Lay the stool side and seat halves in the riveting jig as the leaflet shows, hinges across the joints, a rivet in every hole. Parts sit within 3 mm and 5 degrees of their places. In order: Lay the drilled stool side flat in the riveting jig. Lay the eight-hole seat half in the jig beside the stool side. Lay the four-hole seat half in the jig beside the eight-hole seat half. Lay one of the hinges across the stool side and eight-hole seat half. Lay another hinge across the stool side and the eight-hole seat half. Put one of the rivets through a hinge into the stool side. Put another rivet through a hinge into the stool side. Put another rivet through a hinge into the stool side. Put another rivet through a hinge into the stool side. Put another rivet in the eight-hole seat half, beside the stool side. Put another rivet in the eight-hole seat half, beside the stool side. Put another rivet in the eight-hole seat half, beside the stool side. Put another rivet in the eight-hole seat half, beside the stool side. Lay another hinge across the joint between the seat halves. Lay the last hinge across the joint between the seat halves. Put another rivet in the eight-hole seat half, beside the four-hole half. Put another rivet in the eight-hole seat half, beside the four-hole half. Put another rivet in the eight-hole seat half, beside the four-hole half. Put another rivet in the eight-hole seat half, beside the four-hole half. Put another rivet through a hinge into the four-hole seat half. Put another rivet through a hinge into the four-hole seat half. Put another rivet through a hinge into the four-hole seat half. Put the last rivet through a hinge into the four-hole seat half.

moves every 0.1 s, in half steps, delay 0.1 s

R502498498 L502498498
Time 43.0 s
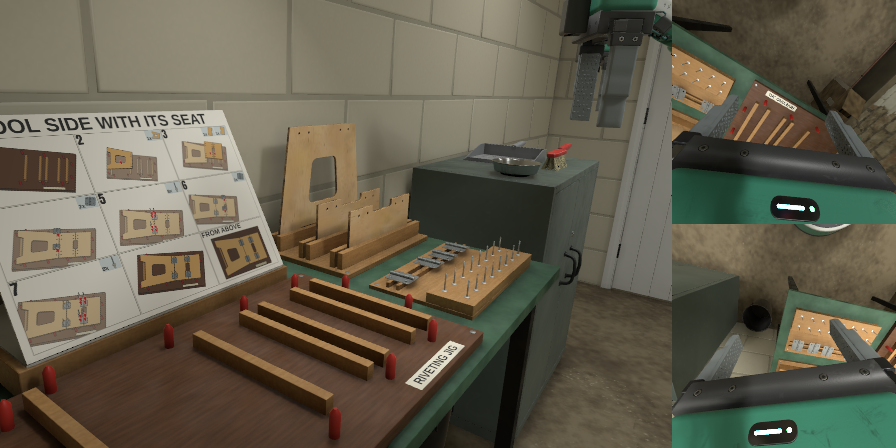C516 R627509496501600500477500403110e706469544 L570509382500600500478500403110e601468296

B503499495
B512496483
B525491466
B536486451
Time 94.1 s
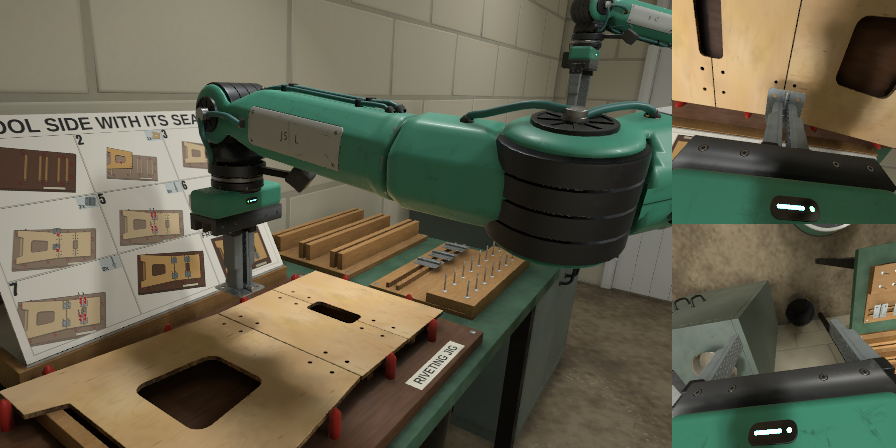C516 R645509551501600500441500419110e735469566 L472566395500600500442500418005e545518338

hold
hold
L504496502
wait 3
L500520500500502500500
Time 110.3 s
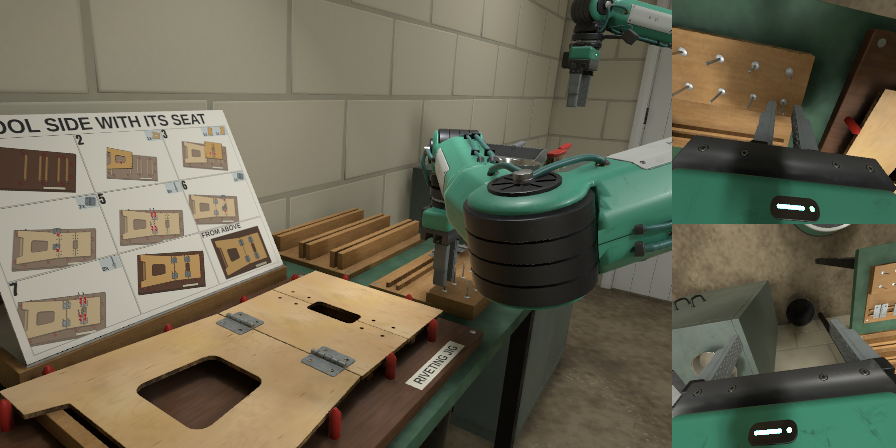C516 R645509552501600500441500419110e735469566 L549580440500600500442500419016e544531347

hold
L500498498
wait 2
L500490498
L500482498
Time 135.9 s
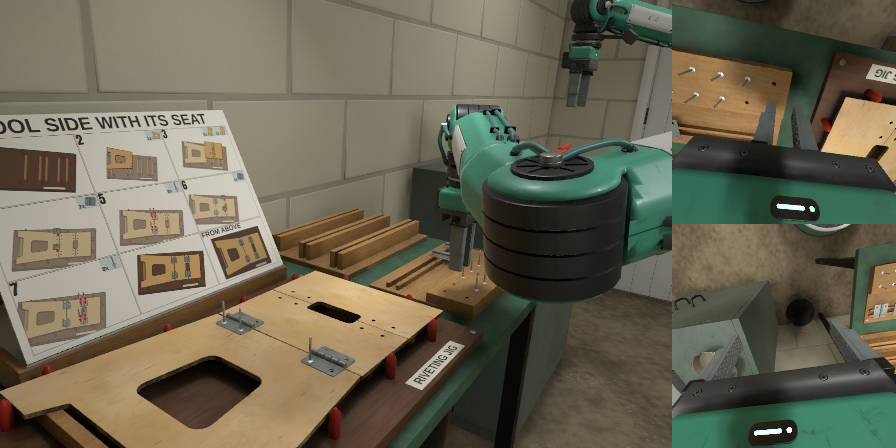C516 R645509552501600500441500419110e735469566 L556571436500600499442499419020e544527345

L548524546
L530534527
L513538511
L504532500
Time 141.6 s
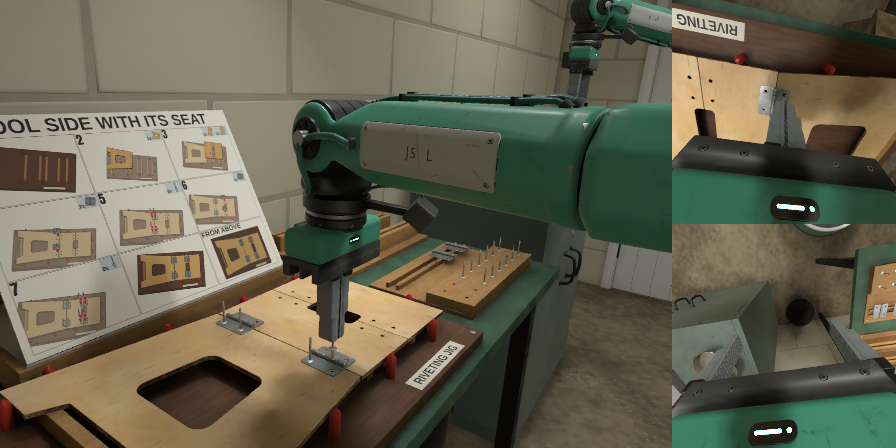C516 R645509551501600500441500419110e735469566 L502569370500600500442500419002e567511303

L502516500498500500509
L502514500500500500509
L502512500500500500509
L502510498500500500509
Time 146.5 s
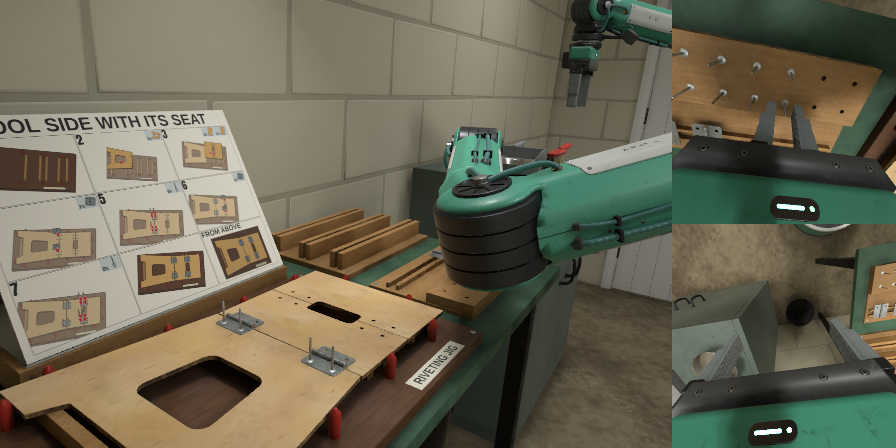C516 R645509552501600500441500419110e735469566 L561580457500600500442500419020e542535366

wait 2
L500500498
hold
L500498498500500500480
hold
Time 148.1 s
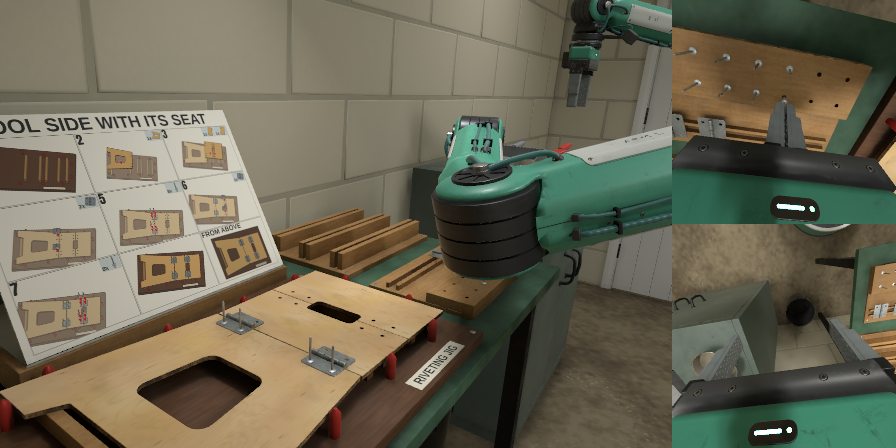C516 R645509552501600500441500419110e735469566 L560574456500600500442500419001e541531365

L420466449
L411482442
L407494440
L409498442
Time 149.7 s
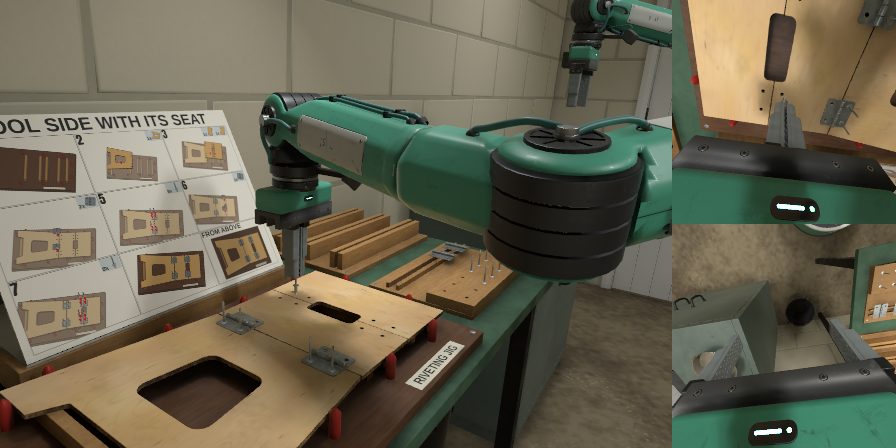C516 R645509551501600500441500419110e735469566 L483568409500600500442500419001e544520340

L433498460
L450498470
L475496484
hold
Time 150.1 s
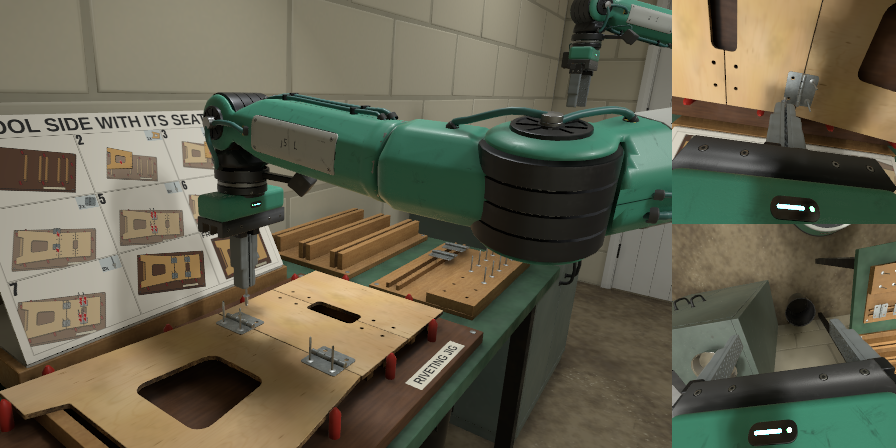C516 R645509551501600500441500419110e735469566 L470568401500600500442500419001e543519343

L502498498
L502498500
L502500500500500500509
L502506500
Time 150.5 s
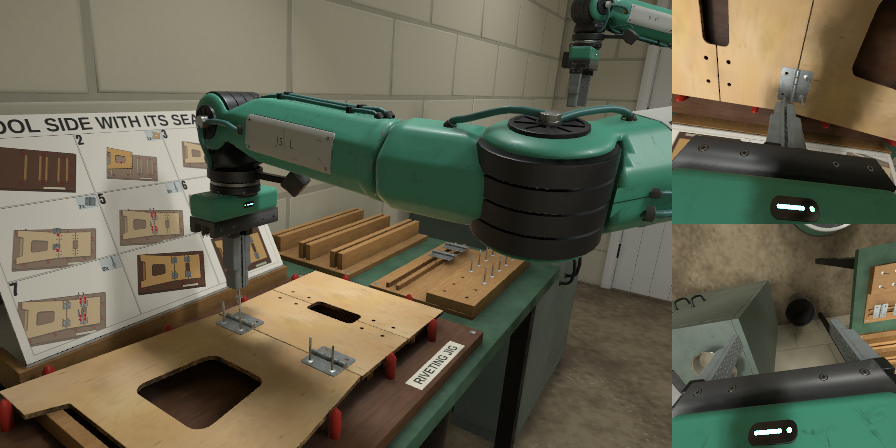C516 R645509551501600500441500419110e735469566 L470568401500600500442500419001e543519343

L502514500500500500509
L502516500500500500509
L502514500500500500509
L502510500502500500509
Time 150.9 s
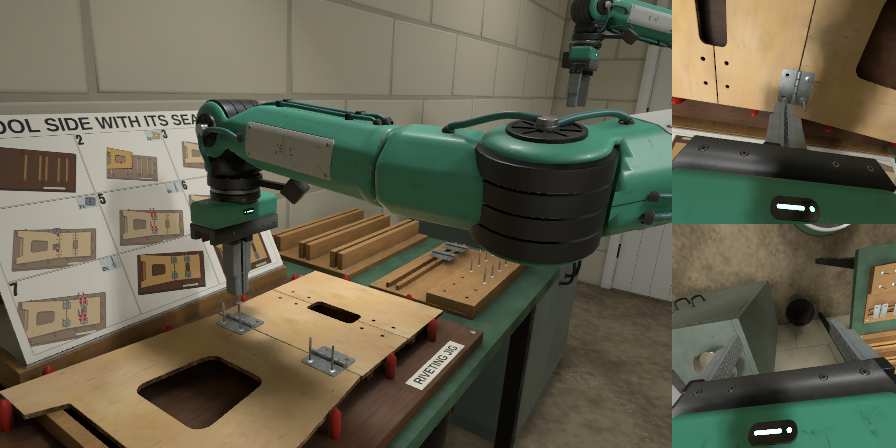C516 R645509551501600500441500419110e735469566 L470572401500600500442500419002e543520344

L504510500502500500509
L504512498
L504512498500500500509
L502508498
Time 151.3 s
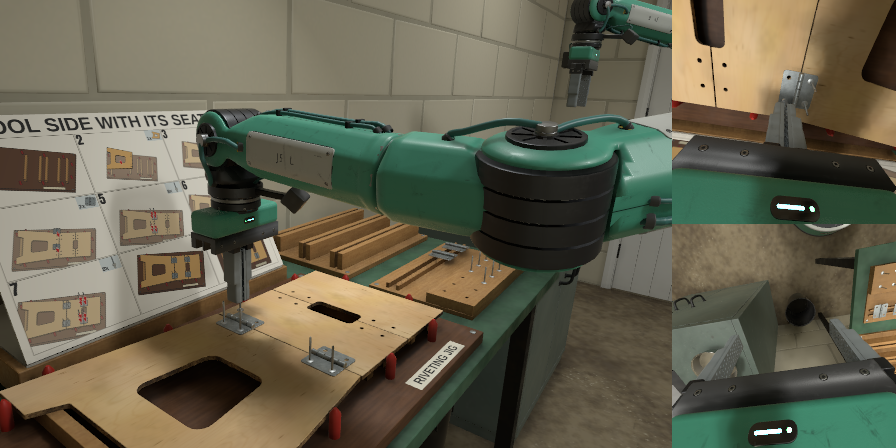C516 R645509551501600500441500419110e735469566 L470574401500600500442500419002e543521343

hold
hold
L502496500
hold
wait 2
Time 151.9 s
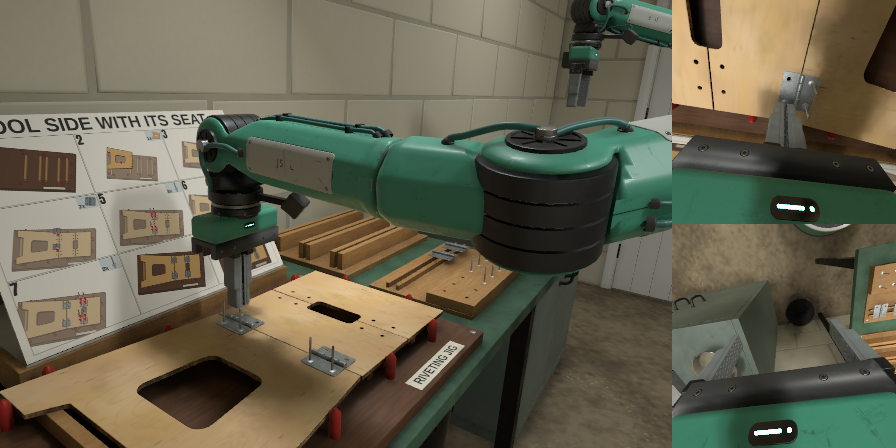C516 R645509551501600500441500419110e735469566 L470575401500600500442501419002e543521343

L504496502
hold
hold
hold
L502498500500500500514
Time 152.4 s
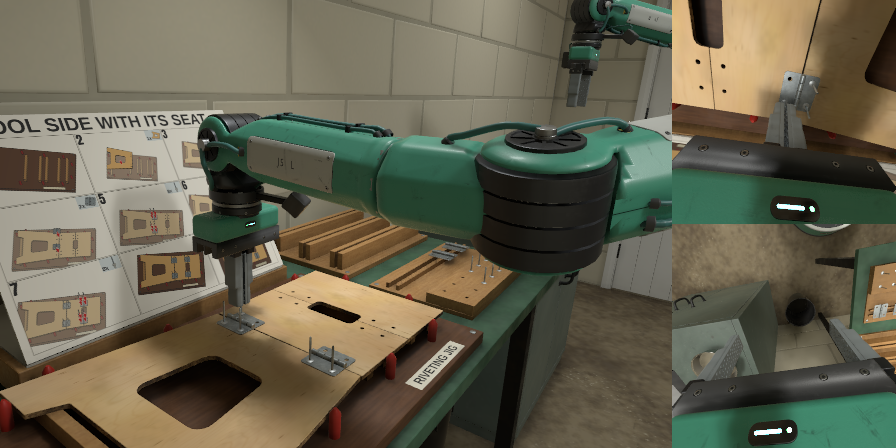C516 R645509551501600500441500419110e735469566 L470575401500600500442500419002e543521343

hold
hold
hold
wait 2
L502478498
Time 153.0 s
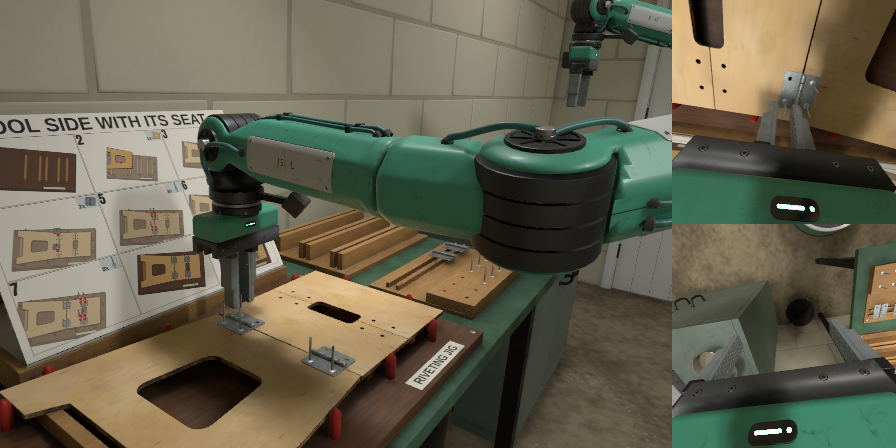C516 R645509551501600500441500419110e735469566 L470575402500600500442500419016e543521344

L508458501500500502504
L537456517
L569472534
L592486544e508500477
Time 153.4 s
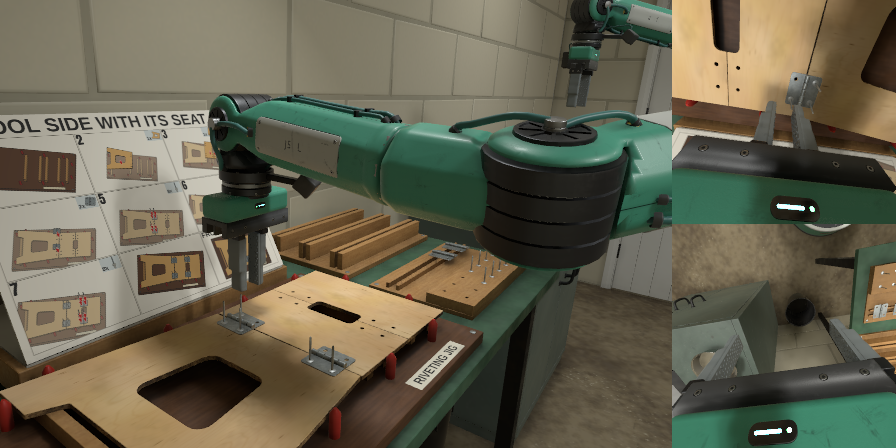C516 R645509551501600500441500419110e735469566 L477568405499600500442500419020e544520340

L600496547e508500479
L602502549500500498500
L602504549
L602504551
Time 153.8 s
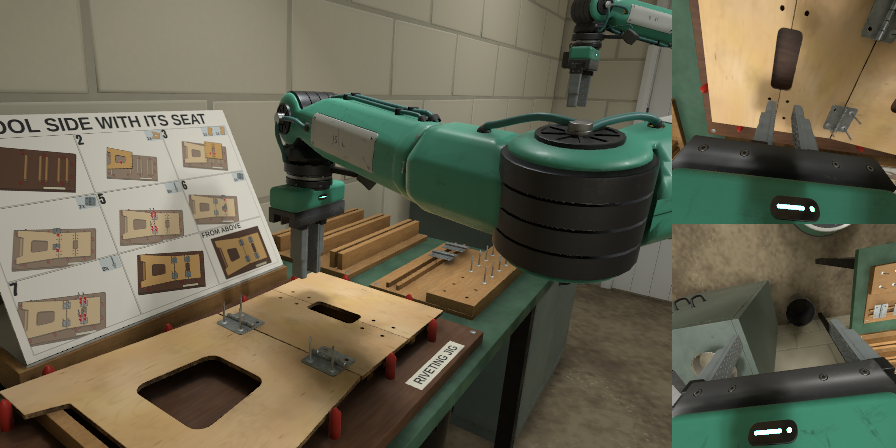C516 R645509551501600500441500419110e735469566 L498568415499600500442499419020e546520336

L602504551
L602502551
L604502551e494508518
L602502549e492506523
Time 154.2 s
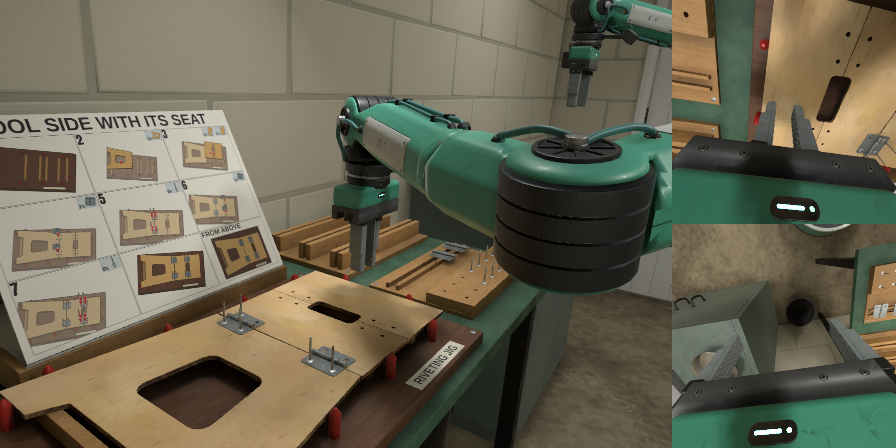C516 R645509552501600500441500419110e735469566 L519569426499600500442500419020e546523337

L602502549
L602504549
L602504549
L602504549
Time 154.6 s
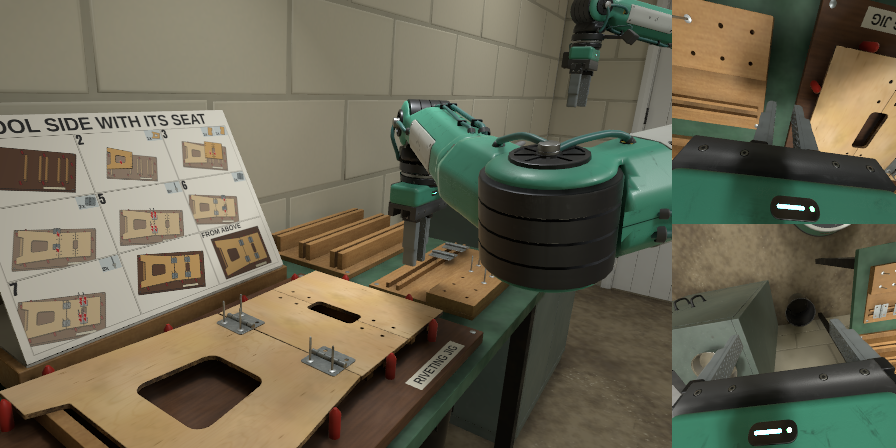C516 R645509552501600500441500419110e735469566 L540570436499600500442500419020e544525344

L600502549
L600502549
L594504547e490516567
L581514539e493516560
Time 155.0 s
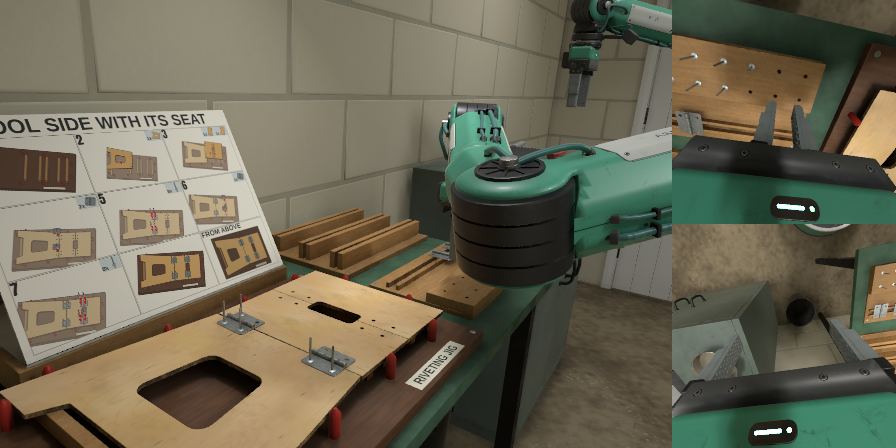C516 R645509552501600500441500419110e735469566 L560571447500600500442500419020e542530357

L560524527
L535534515
L516538505
L506532501
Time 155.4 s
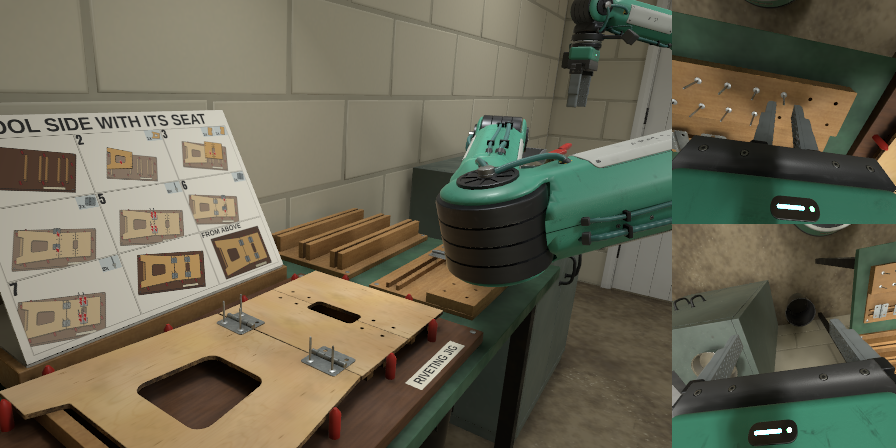C516 R645509552501600500442500419110e735469566 L569577451500600500442500419020e542534363

L502522498
L500510498
hold
hold
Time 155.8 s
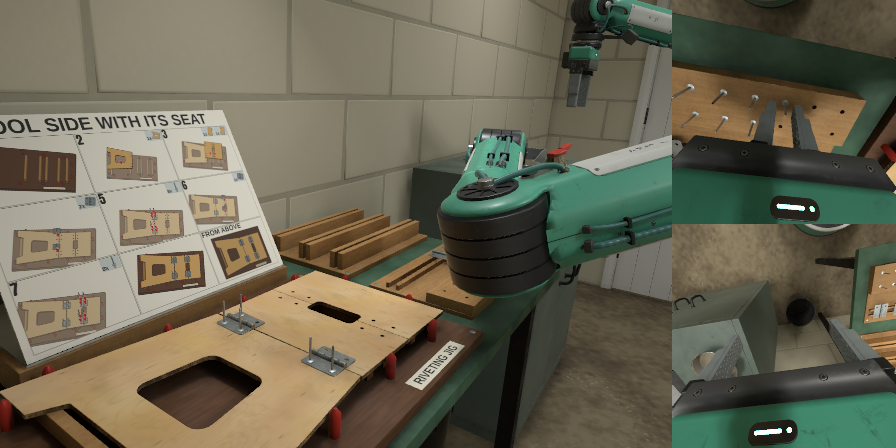C516 R645509552501600500441500419110e735469566 L569580451500600500442500419020e542535363

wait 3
L500500496
hold
hold
L500498498
hold
L500498498500500500480
hold
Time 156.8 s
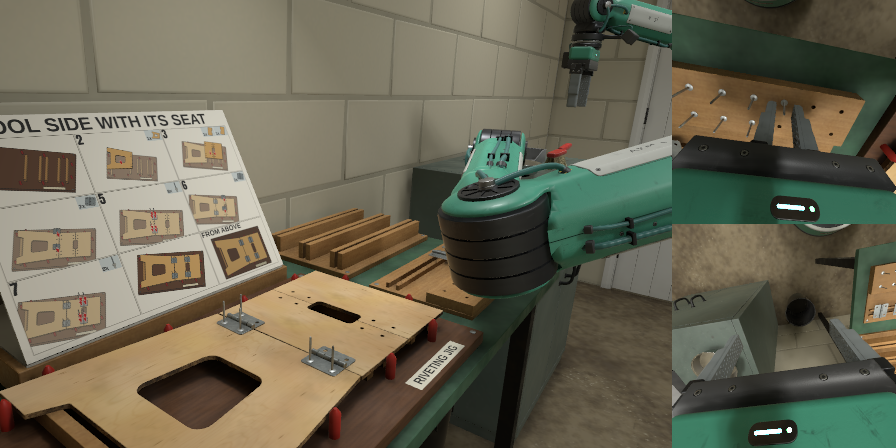C516 R645509552501600500441500419110e735469566 L569580451500600500442500419020e543535362

hold
hold
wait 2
L502490498
L502482498
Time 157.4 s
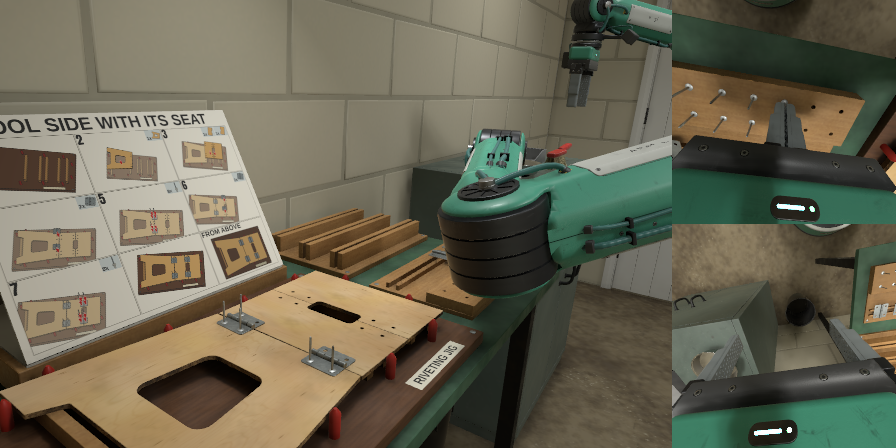C516 R645509552501600500441500419110e735469566 L569580451500600500442500419001e542535362

L500470498
L496460496
L472454481
L441454465
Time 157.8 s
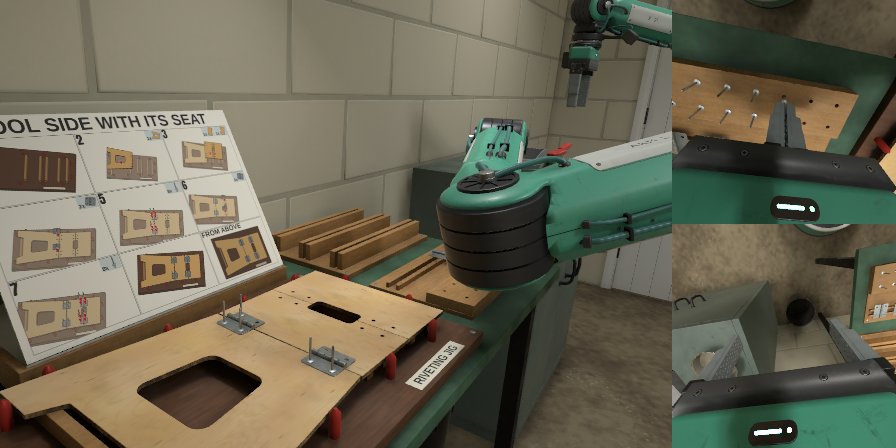C516 R645509552501600500441500419110e735469566 L568574450500600500442500419001e542531361

L418468449
L409482442
L405494441
L405498443e513478439
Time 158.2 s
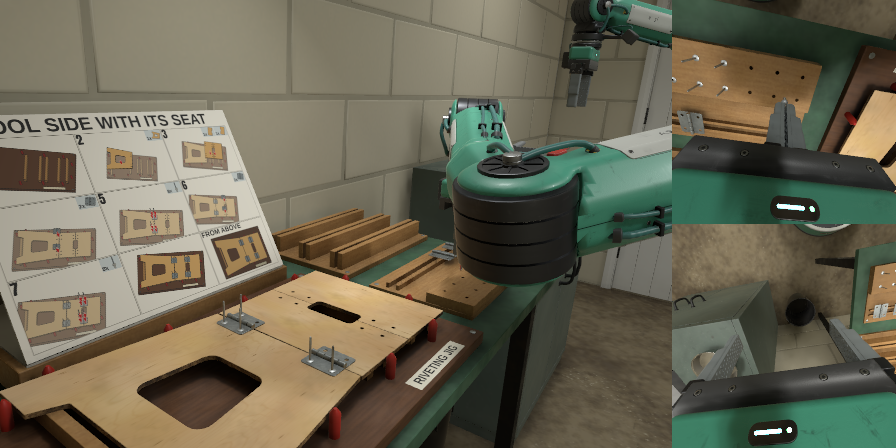C516 R645509552501600500441500419110e735469566 L550568440500600500442500419001e543526347

L407500444e513476449
L405498441
L407498442
L405500443
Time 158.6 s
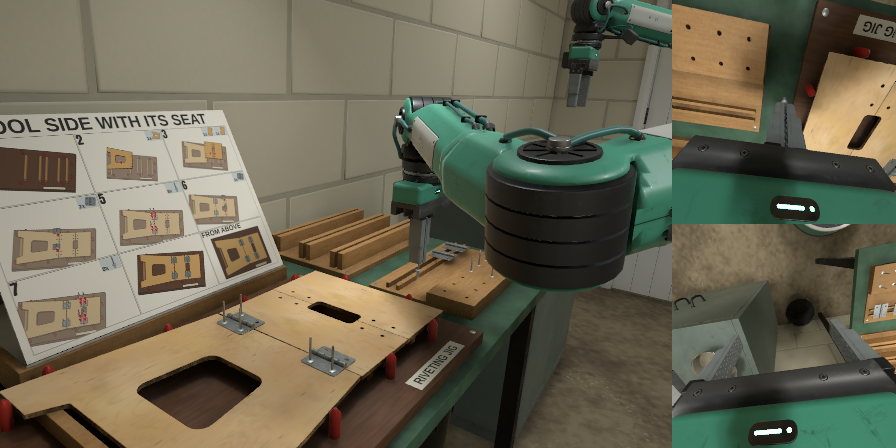C516 R645509552501600500441500419110e735469566 L530568428501600500442500419001e546522336

L405500443
L407500444
L407498444
L407498444
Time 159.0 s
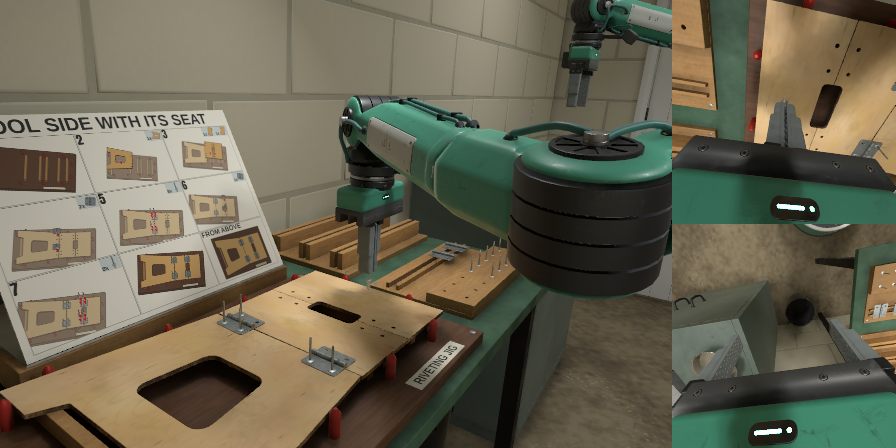C516 R645509552501600500441500419110e735469566 L510568417501600500442500419001e548521332

L405498443
L407500444e495492508
L410500446e493492513
L416498448e493492515
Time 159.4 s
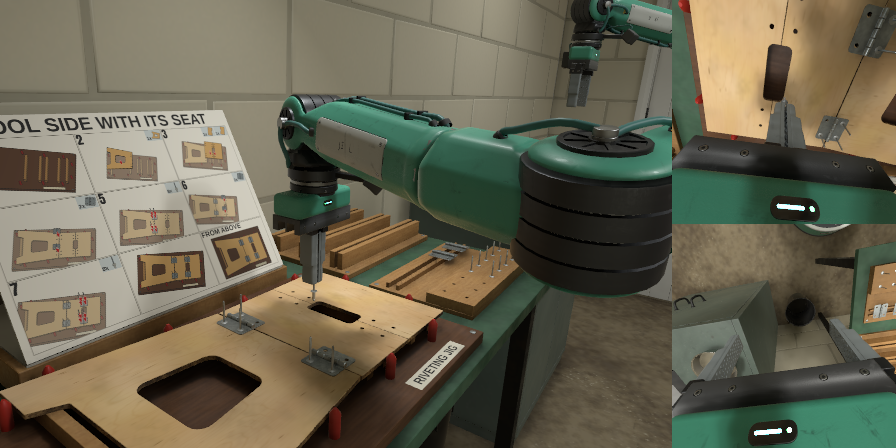C516 R645509551501600500441500419110e735469566 L490569405501600500442501419001e548520332

L431498460
L450498470
L475498486
hold
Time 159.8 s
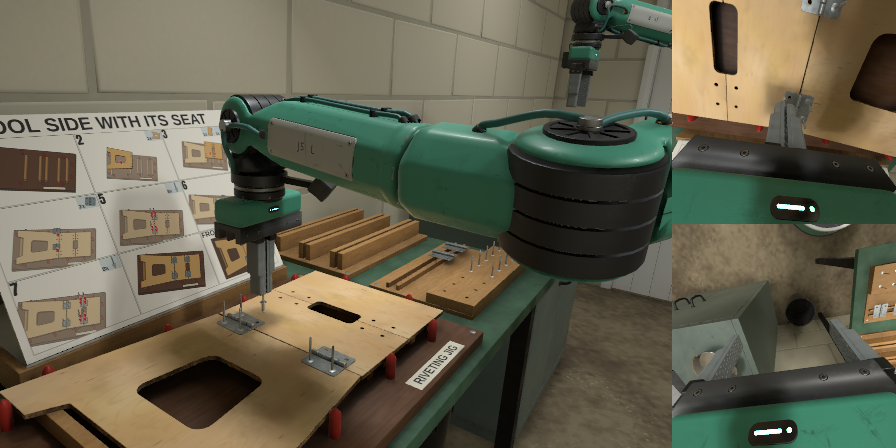C516 R645509551501600500441500419110e735469566 L477569397501600500442501419001e546519335

hold
hold
hold
hold
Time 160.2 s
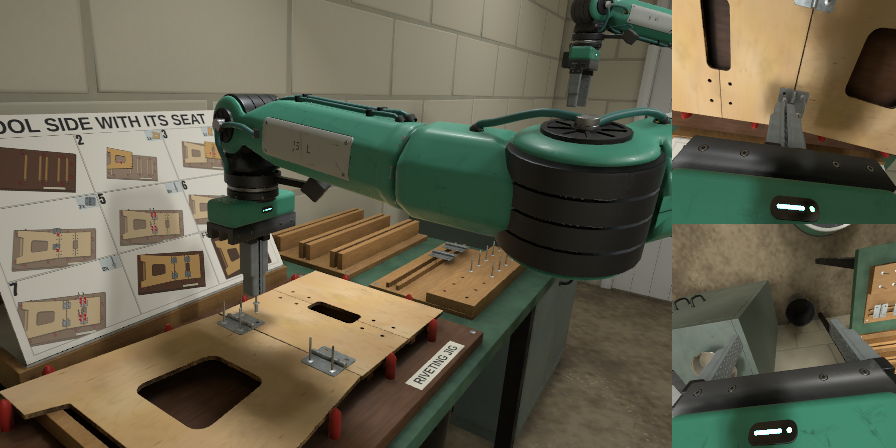C516 R645509551501600500441500419110e735469566 L476569397500600500442500419001e546519335

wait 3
L504506500500500500509
L504514498
L504516498500500500509
L502512498500500500509
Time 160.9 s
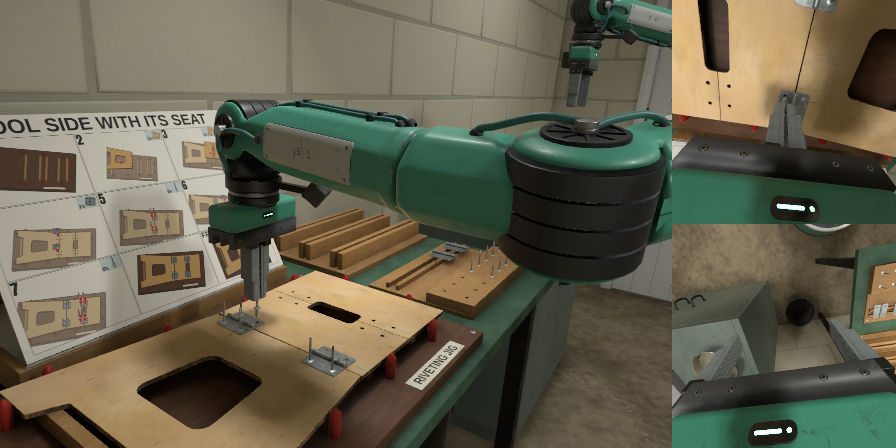C516 R645509551501600500441500419110e735469566 L477571397500600500442500419002e546520335

L502512500500500500509
L502512500500500500509
L502512500500500500509
L502512500
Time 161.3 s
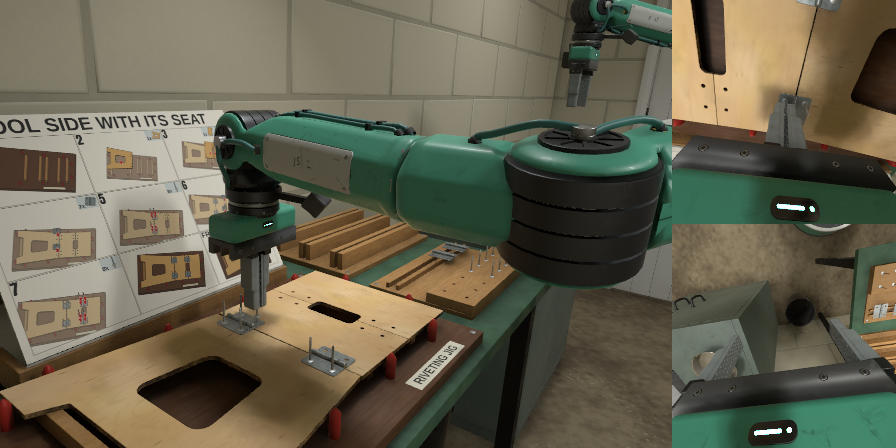C516 R645509551501600500441500419110e735469566 L477574397500600500442500419002e546521335

L502506500500500502509
hold
hold
hold
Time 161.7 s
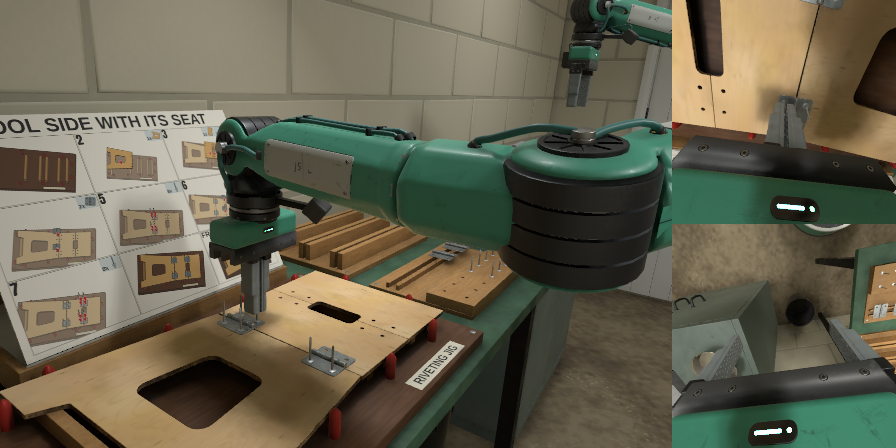C516 R645509551501600500441500419110e735469566 L477575397500600500442499419002e547521335

L502498500500500500514
hold
hold
L502498498
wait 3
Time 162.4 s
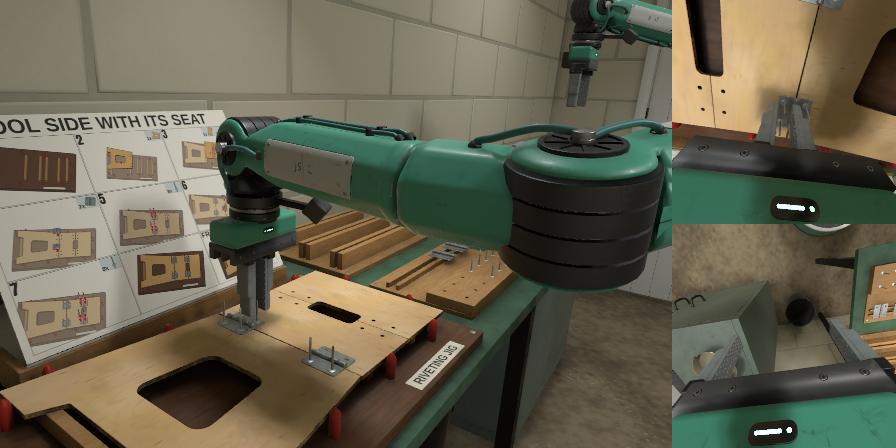C516 R645509551501600500441500419110e735469566 L477575397500600500442499419016e547521335

L502478500
L508458503500500500504
L534456523
L564470546
